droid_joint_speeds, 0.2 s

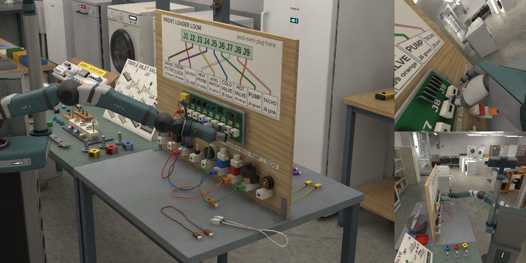R joints -76 65 48 -9 93, 240 877 263, -40 90 -17, 91 37 -19, 18, tips 16 24 124, 15 70 125, 6 44 75. Torso joints 668. Base. Camera 2287 464 995, -93 14 -33, 15 99 -1

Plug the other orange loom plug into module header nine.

[0.01, -0.10, 0.20, -0.10, 0.01, 0.81, 0.000, 0.000, 0.000, 0.000, 0.000, 0.000, 0.000, 0.000, 0.000, 0.000, 0.000, 0.000, 0.00]
